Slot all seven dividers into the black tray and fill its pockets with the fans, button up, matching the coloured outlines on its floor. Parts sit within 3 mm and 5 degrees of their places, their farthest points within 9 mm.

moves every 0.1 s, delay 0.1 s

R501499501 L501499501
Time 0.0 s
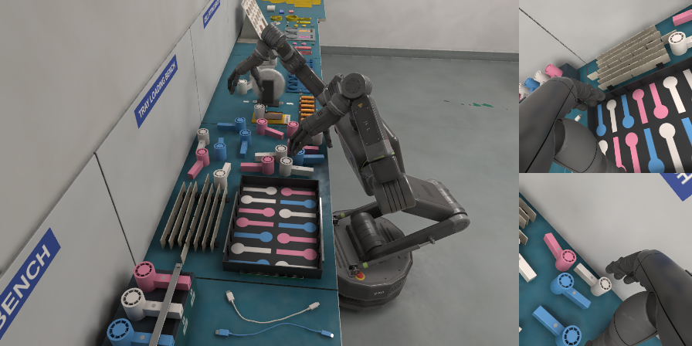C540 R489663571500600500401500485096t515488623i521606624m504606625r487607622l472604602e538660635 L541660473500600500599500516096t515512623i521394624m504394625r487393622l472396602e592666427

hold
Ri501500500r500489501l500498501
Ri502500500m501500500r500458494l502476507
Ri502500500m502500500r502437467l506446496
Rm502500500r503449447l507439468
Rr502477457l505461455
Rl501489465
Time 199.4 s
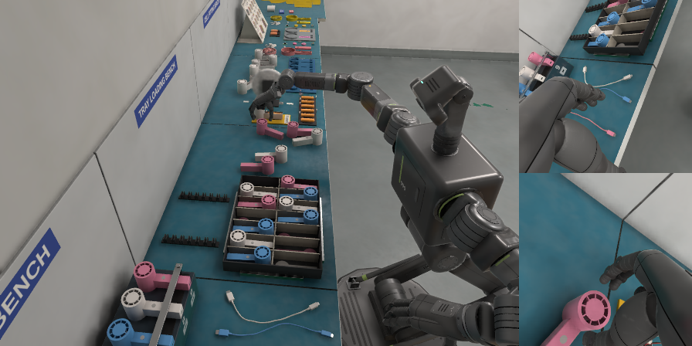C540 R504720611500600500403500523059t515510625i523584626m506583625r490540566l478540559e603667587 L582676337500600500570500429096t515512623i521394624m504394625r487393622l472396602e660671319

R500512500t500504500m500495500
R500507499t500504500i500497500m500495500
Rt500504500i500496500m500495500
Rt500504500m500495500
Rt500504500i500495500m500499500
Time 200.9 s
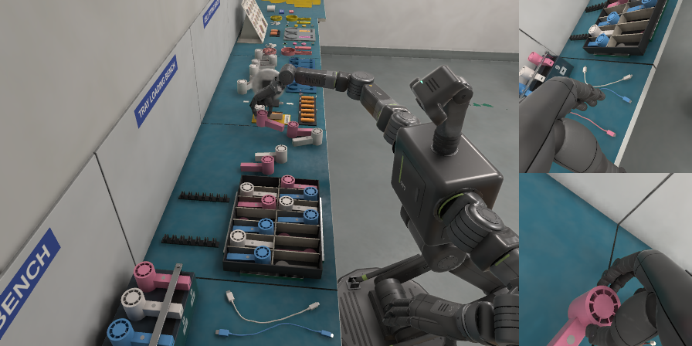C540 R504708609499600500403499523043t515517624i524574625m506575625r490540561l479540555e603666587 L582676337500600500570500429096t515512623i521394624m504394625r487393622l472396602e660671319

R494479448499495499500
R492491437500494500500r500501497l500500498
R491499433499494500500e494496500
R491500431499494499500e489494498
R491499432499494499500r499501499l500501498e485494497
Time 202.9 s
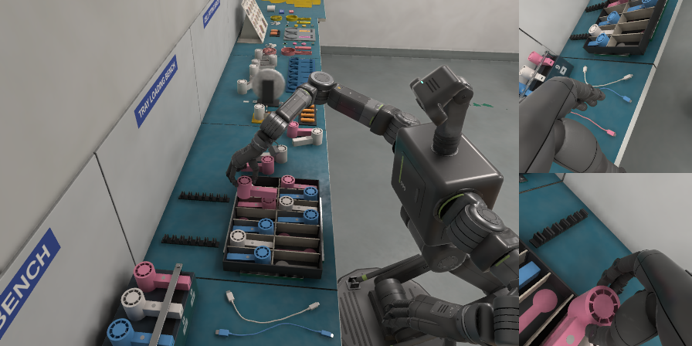C540 R487704472501600495402500482043t516517624i524574625m506575625r490542556l478542551e553652550 L582677336500600500570500429096t515512623i521394624m504394625r487393622l472396602e660671319

R497515468499497500500e485506476
R499516488e493506489
R500511500
R501504502499500501500
R501499501
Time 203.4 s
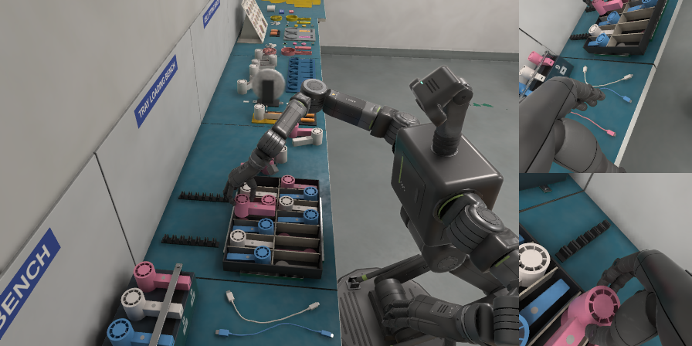C540 R487710466502600494402500480043t516517624i524574625m506575625r490542556l478542551e549655544 L582676337500600500570500428096t515512623i521394624m504394625r487393622l472396602e660671319

hold
hold
hold
hold
R501498503
R502498504
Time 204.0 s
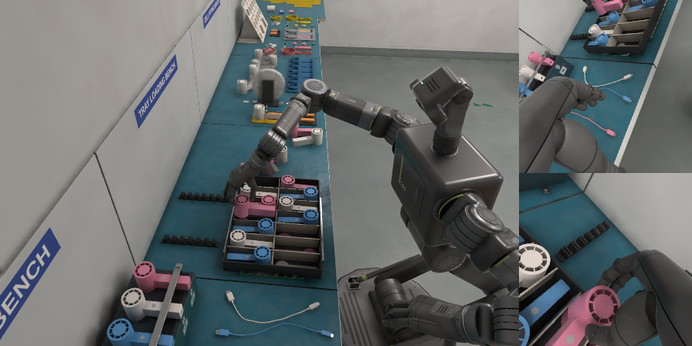C540 R487710466501600494402500480043t516517624i524574625m506575625r490542556l478542551e549655544 L582677336500600500570500429096t515512623i521394624m504394625r487393622l472396602e660671319

hold
hold
hold
R500502500503501500500
R500506500504502500500
R501513500503501500500
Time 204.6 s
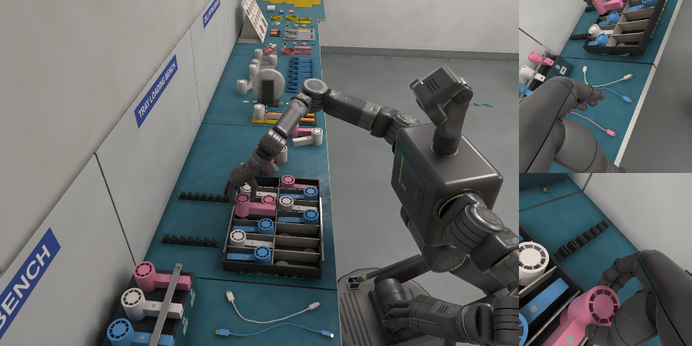C540 R487711467501600497402500481043t516517624i524574625m506575625r490542556l478542551e549655543 L582677336500600500570500429096t515512623i521394624m504394625r487393622l472396602e660671319

R501519502
R501522502
R500521502
R500516501500500500500
R500510501
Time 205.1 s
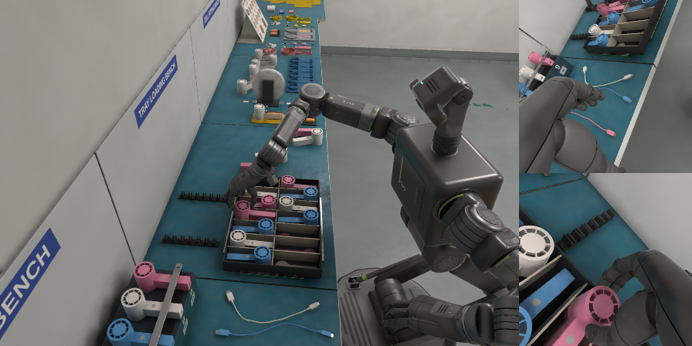C540 R487721467501600498402501481043t516517624i524574625m506575625r490542556l478542551e548660543 L582677336500600500570500429096t515512623i521394624m504394625r487393622l472396602e660671319

R500504501
hold
hold
hold
R501500500t502514498i498493499m500493498
R501501500t499500500i500499500m500499500
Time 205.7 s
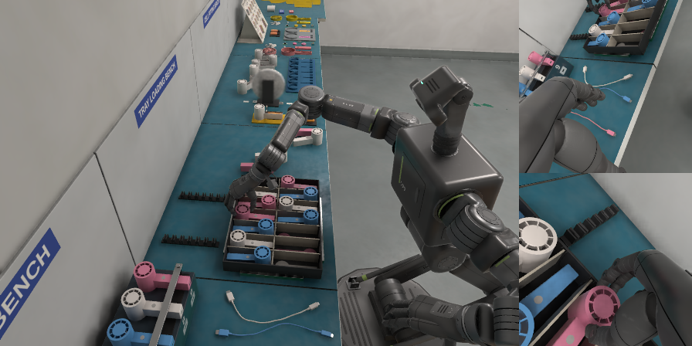C540 R487723467501600498402501481043t516517624i524574625m506575625r490542556l478542551e548661542 L582677336500600500570500429096t515512623i521394624m504394625r487393622l472396602e660671319

Rt500499500i500501500m500501500
Rt500499500i501502500m500502500
R501498501t500499500i500503500m500503500
R501494501t500498500i500503500m500503500
R501481503500501500500t500493500i500508500m500508500r500500503l500499503e502487501
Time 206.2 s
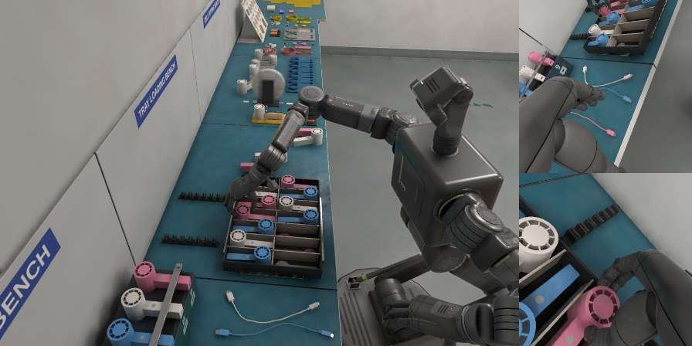C540 R487723467501600498402501481049t516514625i524577625m506578625r490542556l478542551e548661542 L582677336500600500570500429096t515512623i521394624m504394625r487393622l472396602e660671319

R504468509501502500500t499493500i500508500r500499504
R511469528501507500500t499496500r500498507l501498506
R520480547500512500500i499502500l500499504
R525491561500515500500r500500504l500500503
R527496564500516500500r500500502l500500502e534497544
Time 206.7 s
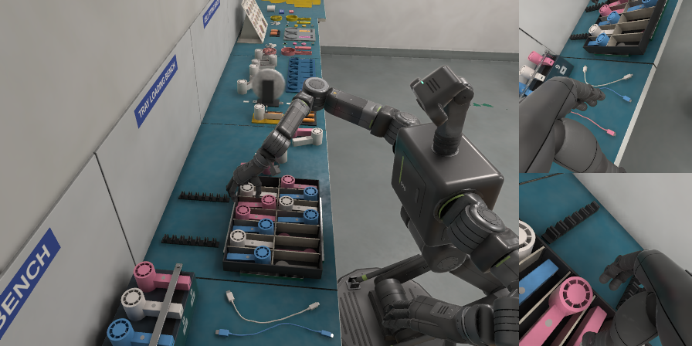C540 R492712480501600498400501493063t515508625i524585625m506585625r490540563l478540557e556655555 L582677336500600500570500429096t515512623i521394624m504394625r487393622l472396602e660671319

R528499565501517500500r500500502
R527499564501517500500r500500502
R527500565501516499500l501500501
R527500566501516499500
R527500566501517499500
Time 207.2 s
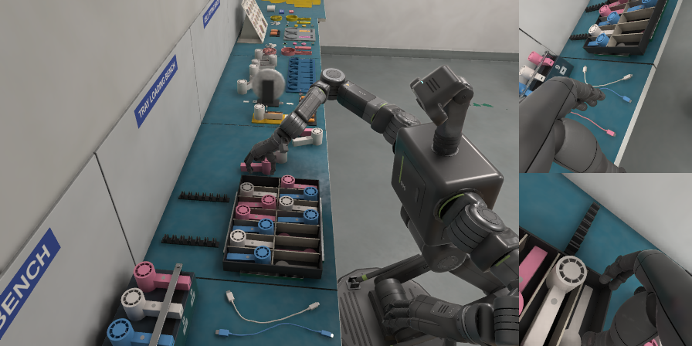C540 R506711513500600499402500522063t515508625i524585625m506585625r490540566l479540559e577658576 L582677336500600500570500429096t515512623i521394624m504394625r487393622l472396602e660671319

R527500565501517500500l500499501
R527500565501517500500
R527500564501517500500
R525503560500516499500
R522508554500514500500
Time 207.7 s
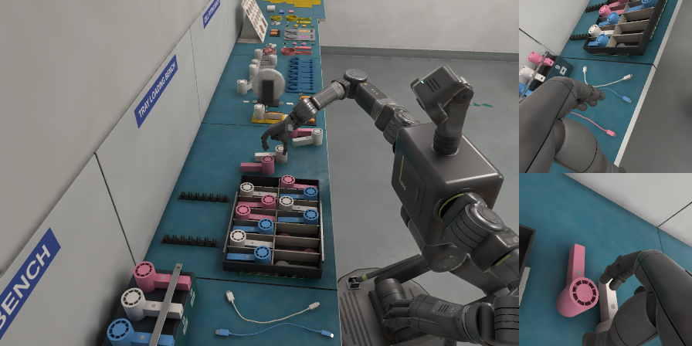C540 R521712548500600499415500552063t515508625i524585625m506585625r490540566l479539560e603665587 L582676337500600500570500429096t515512623i521394624m504394625r487393622l472396602e660671319

R514513536501509500500
R506516516501504500500
R500511504
R499505500
hold
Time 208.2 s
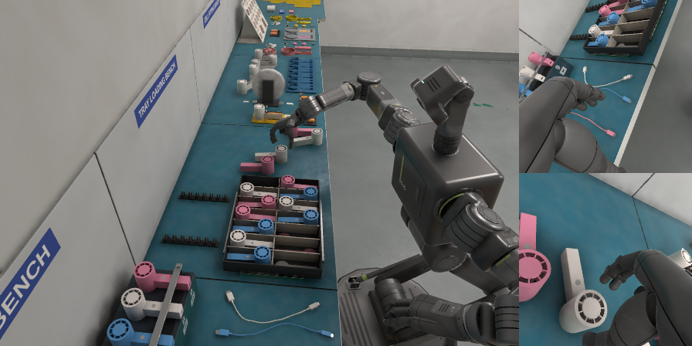C540 R525717558500600500419500559063t515508625i524585625m506585625r490540566l479539560e611668588 L582676337500600500570500429096t515512623i521394624m504394625r487393622l472396602e660671319

hold
hold
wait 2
R498500499
hold
hold
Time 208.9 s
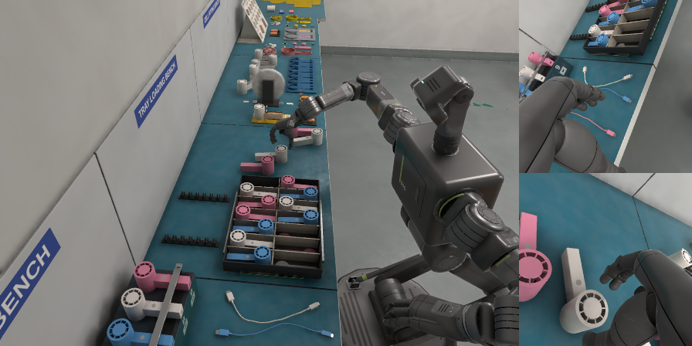C540 R524717558500600500419500559063t515508625i524585625m506585625r490540566l479539560e610667588 L582676337500600500570500429096t515512623i521394624m504394625r487393622l472396602e660671319

hold
R500509500t500504500i500495500m500495500
R500516500
R500517500i500495500m500495500
R499512500t500504500i500495500m500495500
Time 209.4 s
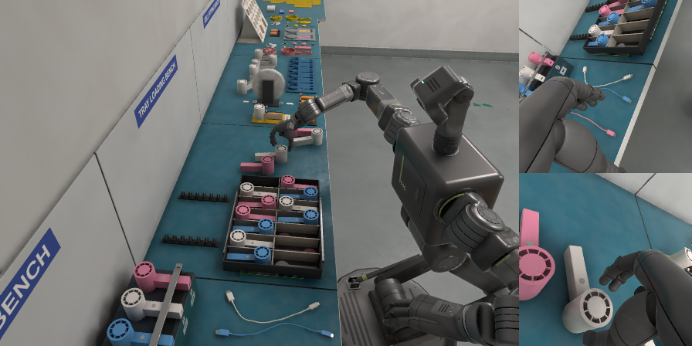C540 R524721558500600500419500559055t515511625i524581625m506581625r490540566l479539560e610668588 L582676337500600500570500429096t515512623i521394624m504394625r487393622l472396602e660671319

R499507500t500504500i500495500m500495500
Ri500495500m500495500
Rt500504500i500495500m500495500
R500500500t500499500i500495500m500495500
Rt500505499i500498499m500498499
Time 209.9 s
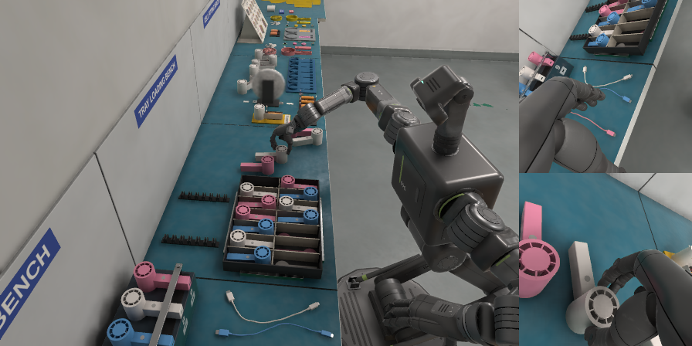C540 R524724558500600500419500559046t515514625i524575626m506574625r490540566l479539560e609668588 L582676337500600500570500429096t515512623i521394624m504394625r487393622l472396602e660671319

R500499500t501516497i499494498m500495498r500500498l500501498
R500491500t502527495i499491498m500492497r500500497l501500497
R499481500t502527495i499488498m500489497l501501497
R499466500t502527494i499486497m500487496r500500497l501501497
R498456496t501526494i498485497r500500497
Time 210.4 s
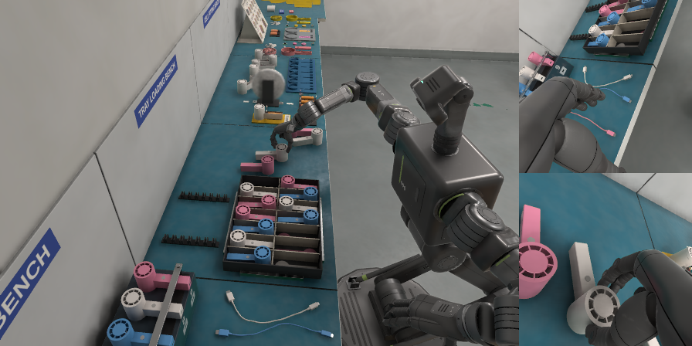C540 R524717558500600500419500559043t516517624i524575625m506574625r490540563l479540556e610667588 L582676337500600500570500429096t515512623i521394624m504394625r487393622l472396602e660671319

R495456481499501500500r500500497l500500498
R490465462498502501500r500500497l500500498
R485481446498503501500
R483493437498503501500t502526494r500501497l500501498
R482499432498503502500
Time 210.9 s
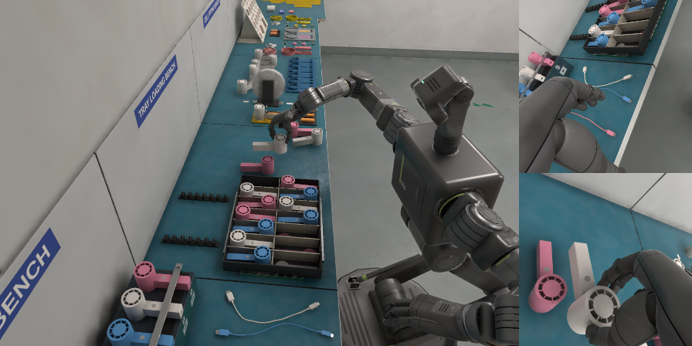C540 R520703541498600498421500562043t515517624i524574625m506574625r490540559l479540553e591662583 L583676337500600500570500429096t515512623i521394624m504394625r487393622l472396602e660671319

R483501434497503502500e443470468
R484505438497503502500r499501498l500501499e448470464
R486509448498503502500
R492517466
R496516485t503526494r500502499l500500499
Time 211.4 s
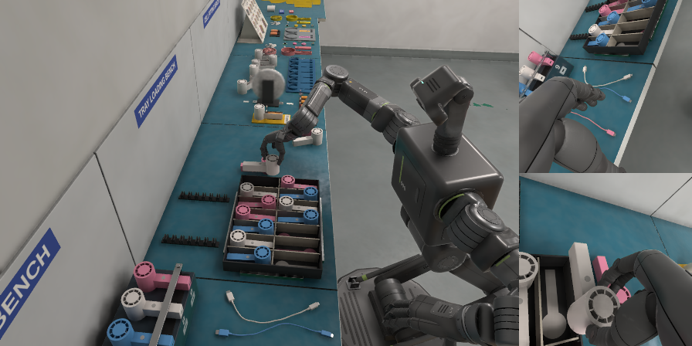C540 R512706510495600495424500565043t515516624i524574625m506574625r490542556l478542551e567654567 L582677336500600500570500429096t515512623i521394624m504394625r487393622l472396602e660671319

R500512499
hold
hold
hold
R500499500
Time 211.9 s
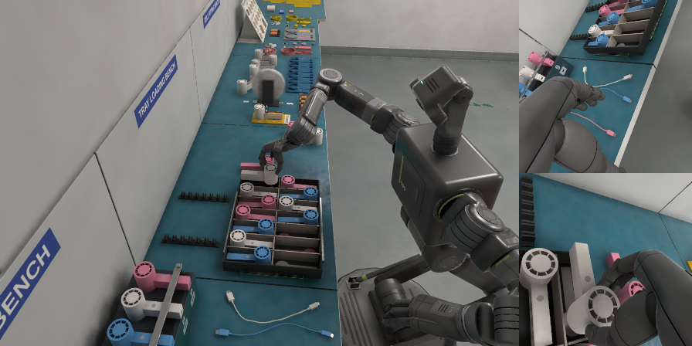C540 R512710509495600494424500565043t516516624i524574625m506574625r490543556l478542551e566655567 L582676336500600500570500429096t515512623i521394624m504394625r487393622l472396602e660671319

R500500500500499500500
R500503501501497499500
R501509501502497498500
R501517501
R501522501
R501523501
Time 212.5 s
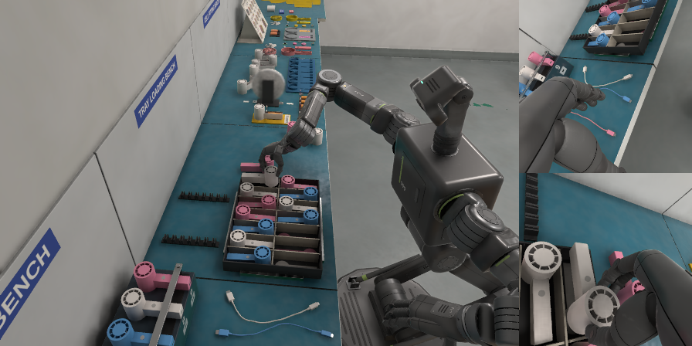C540 R512715508497600496422500563043t516516624i524574625m506574625r490543556l478542551e565658566 L582676336500600500570500429096t515512623i521394624m504394625r487393622l472396602e660671319

R500518502
R500512501
R500507501e499500499
hold
hold
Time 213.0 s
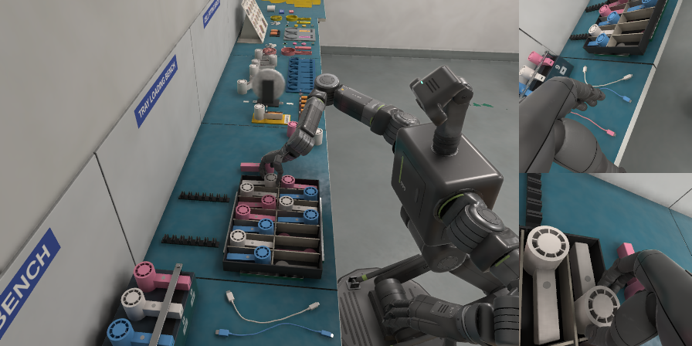C540 R512723509497600496422500563043t516516624i524574625m506574625r490543556l478542551e565660566 L582677336500600500570500429096t515512623i521394624m504394625r487393622l472396602e660671319

hold
hold
hold
R501499502
hold
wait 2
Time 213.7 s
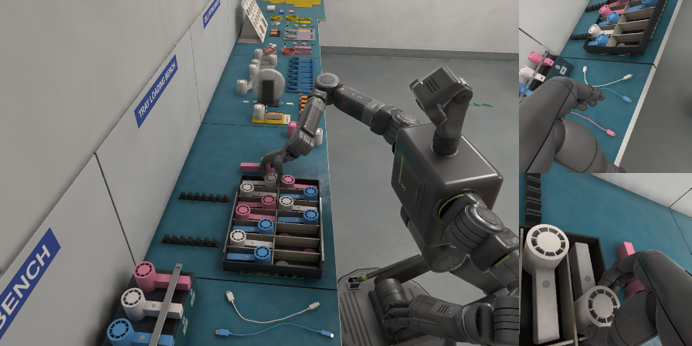C540 R512723509497600496422500563043t516516624i524574625m506574625r490543556l478542551e565660566 L582676336500600500570500429096t515512623i521394624m504394625r487393622l472396602e660671319

R500500500500499500500t500520496i499489498m500490497
R500502500t500507499i500496499m500497499
Rt500499500i500501500m500501500
R500500501
R500498501t500499500i500502500m500502500
R501495501t500498500i500502500m500502500
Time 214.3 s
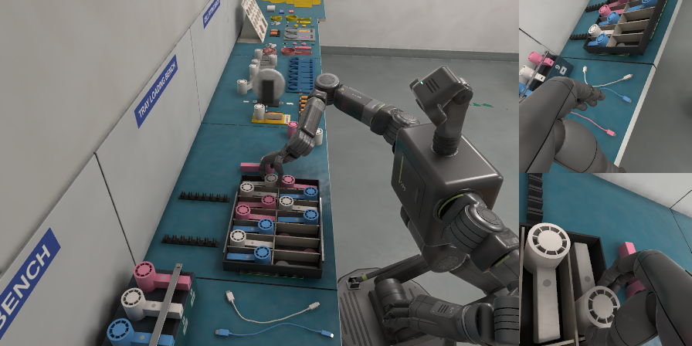C540 R512723509497600496422500562047t515514624i524576625m506575625r490543556l478542551e565660566 L582676336500600500570500429096t515512623i521394624m504394625r487393622l472396602e660671319

R502481503t500495500i500506500m500506500r500499501l500499501
R505468508500499500500t500493500i500509500m500509500r500499502
R516470524501498500500t500495500r500498506l500499504
R528481542501497499500t500498500r500499504
R535491554501497499500r500499507l501499506
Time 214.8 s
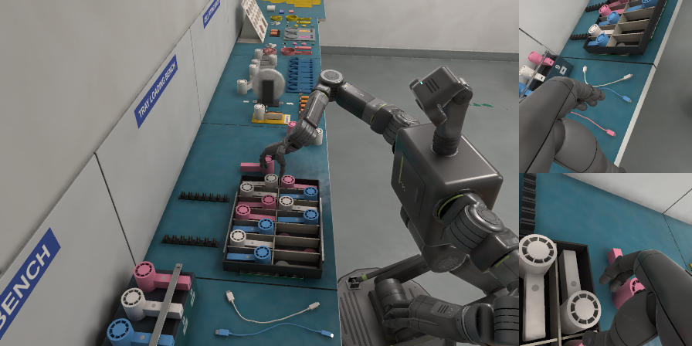C540 R517713515497600497421500561062t515508625i524585625m506585625r490541559l478540553e576658575 L582677336500600500570500429096t515512623i521394624m504394625r487393622l472396602e660671319

R538496559500497499500r500499505
R539500560501497499500r500499504l501499504
R538500558501497499500
R538500559501497500500r500500501
R537500558501496500500e587532501
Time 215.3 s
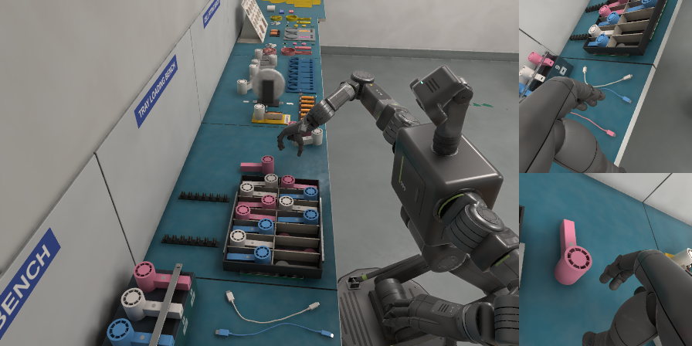C540 R536711544498600497417500556063t515508624i524586625m506585625r490540565l479539559e616669589 L582676337500600500570500429096t515512623i521394624m504394625r487393622l472396602e660671319

R538500559501496499500e584532492
R538500559501497499500e573531483
R537500559501497499500e567523479
R537502558501497499500e555520476
R535504555501497499500e546516476
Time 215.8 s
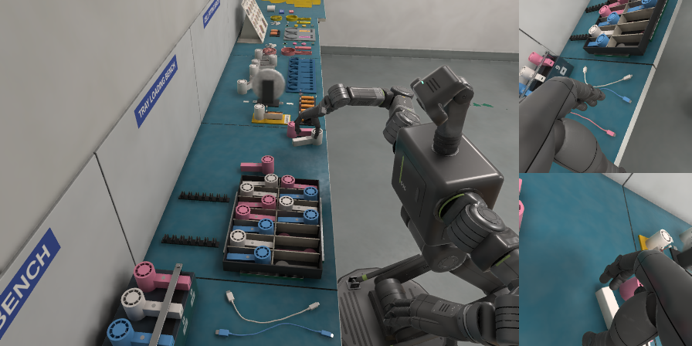C540 R555711574499600498414500551063t515508625i524586625m506585625r490540566l479539559e653683581 L583676337500600500570501429096t515512623i521394624m504394625r487393622l472396602e660671319

R531507549501497499500e537512479
R520513532e523505486
R509516515501499499500e513506491
R501511503e505504496
hold
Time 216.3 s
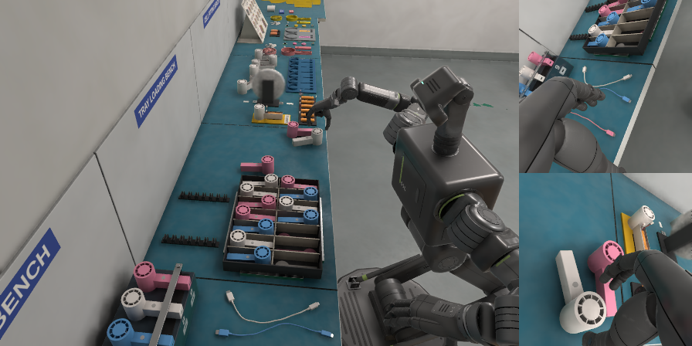C540 R566717591500600499412500548063t515508625i524586625m506585625r490540566l479539559e664687574 L582676337500600500570501429096t515512623i521394624m504394625r487393622l472396602e660670319

hold
hold
hold
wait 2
R498500500
R497500499
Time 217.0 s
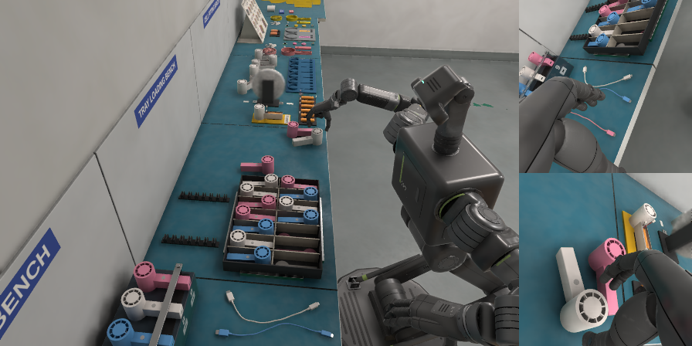C540 R566717591500600500412500548063t515508625i524586625m506585625r490540566l479539559e664687574 L583676337500600500570500429096t515512623i521394624m504394625r487393622l472396602e660671319

hold
R499500500
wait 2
R499508500t500505500i500494500m500495500
R499516500
R499517500500499500500m500495500
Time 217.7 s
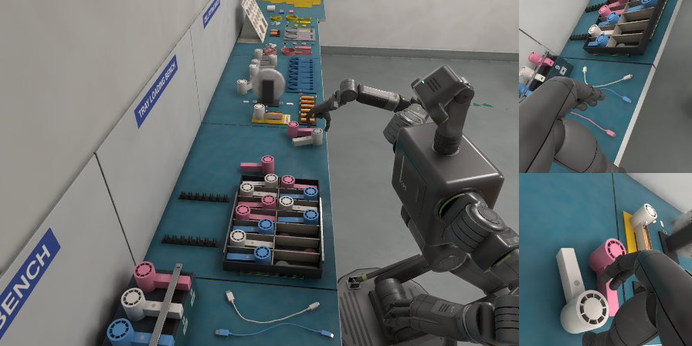C540 R566719591500600500412500548058t515510625i524583625m506583625r490540566l479539559e664687574 L583676337500600500570500429096t515512623i521394624m504394625r487393622l472396602e660671319

R499512500t500504500i500495500m500495500
R499507500t500504500i500495500m500495500
Rt500504500i500495500m500495500
Rt500504500i500495500m500496500
Rt500499500i500501500m500495500
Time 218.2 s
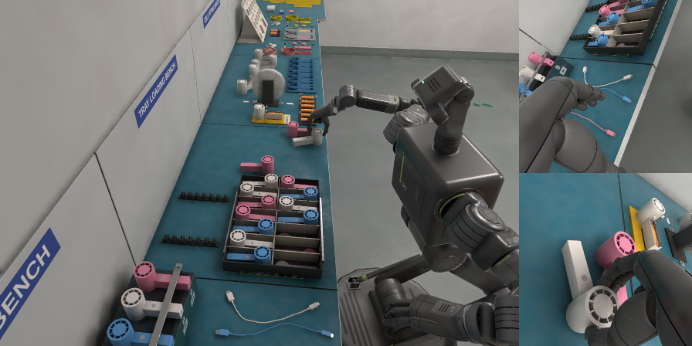C540 R566724591500600500412500548047t515514625i524576625m506576625r490540566l479539559e665688574 L583676337500600500570500429096t515512623i521394624m504394625r487393622l472396602e660671319

Rt500509499i499497499m500497499r500500499
R499498500t501520497i499492499m500494498r500500497l500500498
R499491500t502528494i498488498m500490497l501500497
R499481500i499487498m500489497r500500497e498499502
R499467499t502526494i498485497m500486496r500500497l501501497e495496505
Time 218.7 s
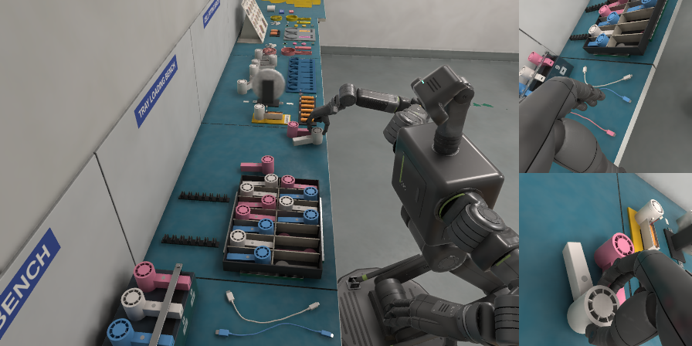C540 R566721591500600500412500548043t515517624i524576625m506575625r490540563l479539557e664687574 L583676337500600500570500429096t515512623i521394624m504394625r487393622l472396602e660671319

R498456496500499500500r500500497e491493508
R494457481500491500500r500500497l500500498e488492509
R489465464501483500500i499485497r500500497l500500498e485492510
R485480447501475499500e483494511
R482493437500471499500r500501498l500501498e479495511
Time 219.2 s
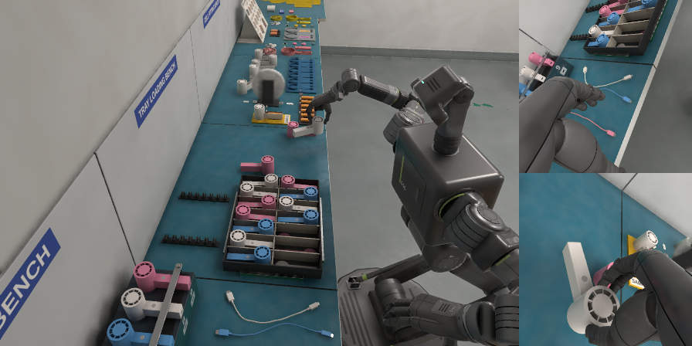C540 R563703578500600501404500528043t515517625i524575625m506574625r490540559l479540553e658684579 L583676337500600500570500429096t515512623i521394624m504394625r487393622l472396602e660671319

R480499433500468499500e474495512
R480500432500468499500e470492515
R481500433500468499500i498486497r500501499l500501499e461488515
R481501433499468498500e455485516
R480498433499468499500e447480514
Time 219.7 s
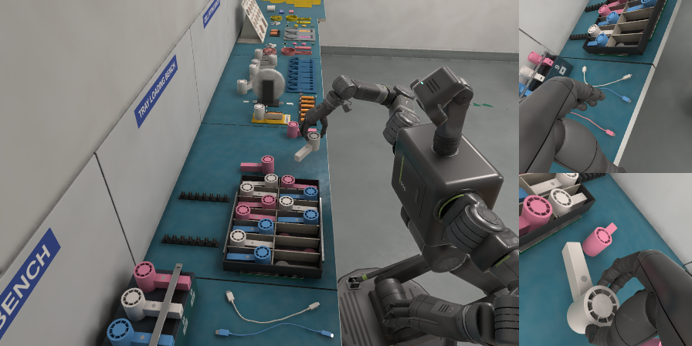C540 R553702544502600502404502473043t515517625i524575625m506574625r490542557l478541551e640678586 L583676337499600500570501429096t515512623i521394624m504394625r487393622l472396602e660671319

R481501432499468499500r499501499e441477511
R480501431499468499500
R480500432499468499500
R480499432499467499500
R480500432499467498500e421471483
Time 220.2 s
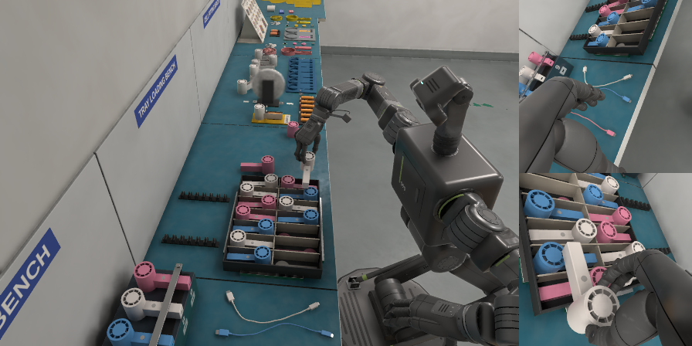C540 R544703507503600504438505422043t515517625i524575625m506574625r490542556l478542551e606665588 L582676337500600500570500429096t515512623i521394624m504394625r487393622l472396602e660671319

R480500432498468498500e422473473
R480499432498469499500
R480500432499469499500
R480499433499469499500
R480500432498468498500e436495440
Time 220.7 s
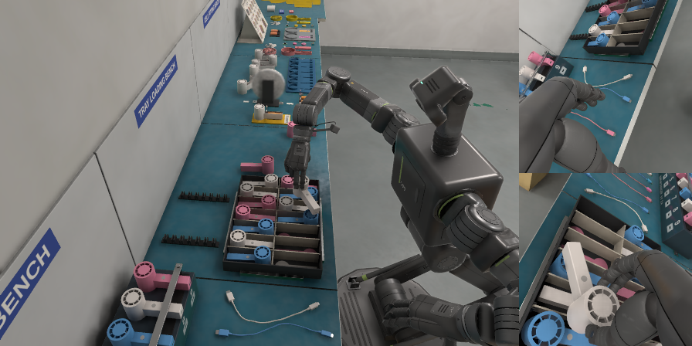C540 R535703476504600505483506402043t515517625i524575625m506574625r490542556l478542551e568655568 L582676336500600500570500429096t515512623i521394624m504394625r487393622l472396602e660671319

R481500432498468498500e442501433
R481500433498468498500e449505427
R482499433498468498500e457509421
R481499434498468499500e466510415
R482500435498469499500e475510408
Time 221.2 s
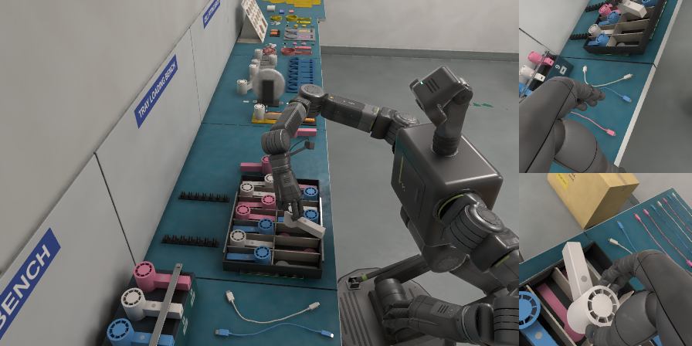C540 R524703438506600505544502410043t515517625i524575625m506574625r490542556l478542551e543658529 L582677336500600500570500429096t515512623i521394624m504394625r487393622l472396602e660671319

R484505441499472499500e487511411
R487509448499475499500e497511414
R492514466499483499500
R496516486499493500500
R498512499
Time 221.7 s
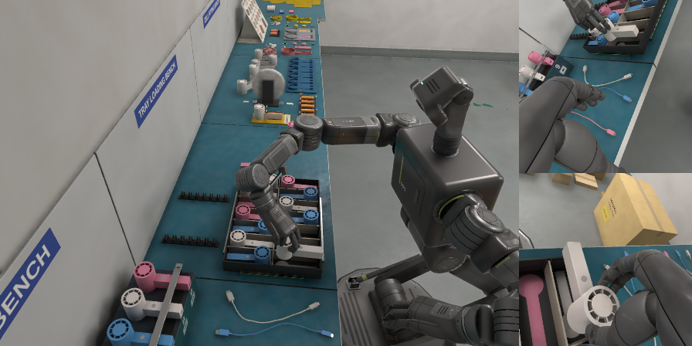C540 R520709419507600506569500428043t515517625i524575625m506574625r490542556l478542551e540664495 L582677336500600500570500429096t515512623i521394624m504394625r487393622l472396602e660671319

hold
hold
hold
hold
hold
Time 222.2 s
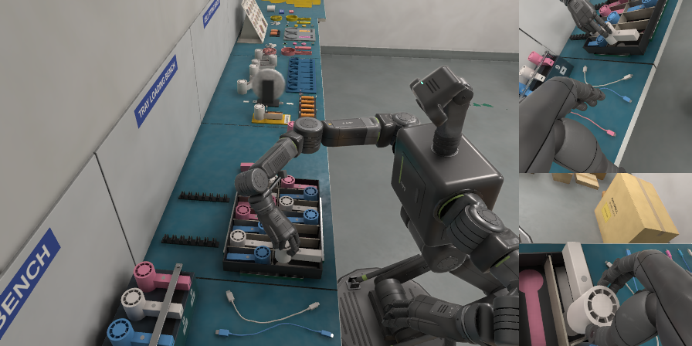C540 R520710419506600506569500427043t515517625i524575625m506574625r490542556l478542551e540664495 L582677336500600500570500429096t515512623i521394624m504394625r487393622l472396602e660671319

R501498502
R502498502
hold
R502498501
hold
hold
